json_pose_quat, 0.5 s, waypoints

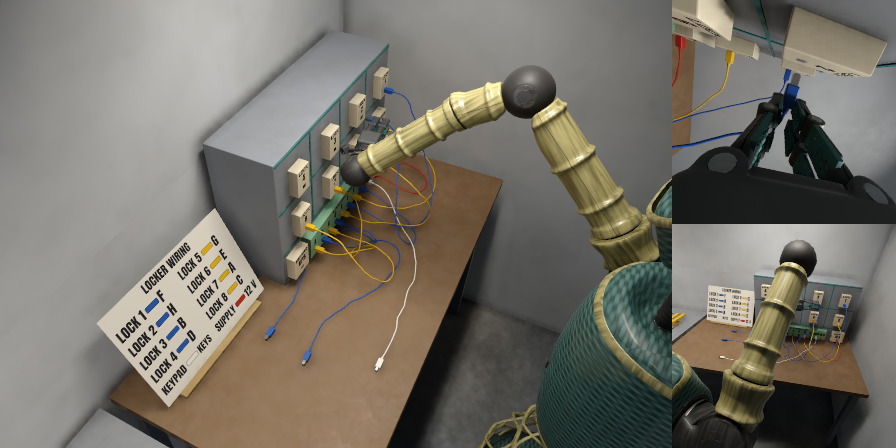R 862 -408 342, 19 -98 0, 0 0 100, 14. Base. Camera 295 818 1265, 36 -61 -71, -86 -51 0
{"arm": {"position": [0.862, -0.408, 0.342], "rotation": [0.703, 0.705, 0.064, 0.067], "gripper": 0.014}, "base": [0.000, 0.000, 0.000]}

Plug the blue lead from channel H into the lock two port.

{"arm": {"position": [0.870, -0.407, 0.342], "rotation": [0.704, 0.705, 0.065, 0.067], "gripper": 0.000}}
